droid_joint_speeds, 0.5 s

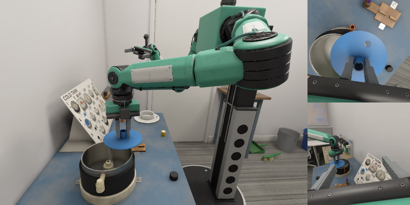R joints 16 15 -10 126 -110 62 -40, 535 -55 432, 44 89 -8, 88 -42 21, 110. L joints 56 64 -72 100 -107 79 -37, 545 415 169, 1 0 -100, -95 -32 -1, 24. Torso joints 815. Base. Camera 466 941 471, -5 -95 -32, -100 4 4

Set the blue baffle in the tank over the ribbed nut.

[0.00, 0.00, 0.00, 0.00, 0.00, 0.00, 0.00, 0.00, 0.02, -0.10, 0.02, -0.43, 0.05, -0.05, -0.32, 0.82, 0.000, 0.000, 0.000, 0.000]
